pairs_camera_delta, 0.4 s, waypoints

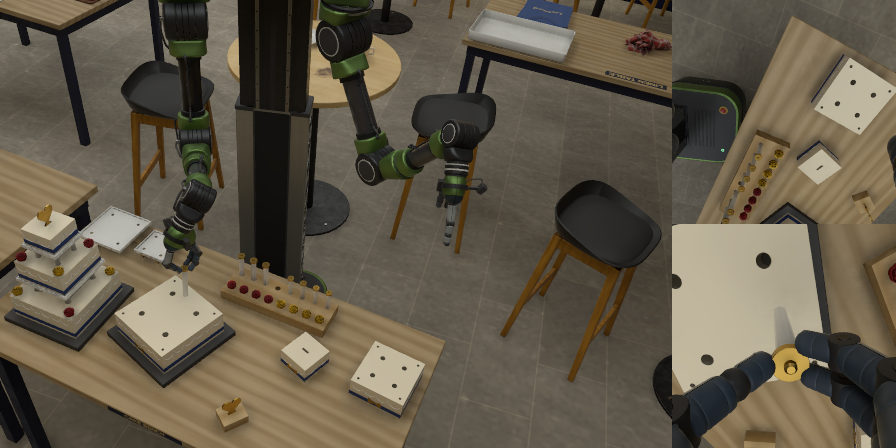R -432 122 1826, -7 75 66, 75 -40 53, 13, tips 0 -14 143, 12 15 145, -12 17 146. L 289 -8 1708, -8 75 66, -6 66 -75, 126, tips 0 75 145, 12 -74 147, -12 -74 147. Base. Camera 2293, 7 -75 -66

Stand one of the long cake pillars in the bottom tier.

R: position x=-125 y=+41 z=-37 rotation rx=-0.2 ry=+0.3 rz=+1.1 grip=-13 thumb thumb_x=+0 thumb_y=+20 thumb_z=-10 index index_x=+0 index_y=-17 index_z=-7 middle middle_x=+0 middle_y=-21 middle_z=-9 | L: position x=+0 y=+0 z=+0
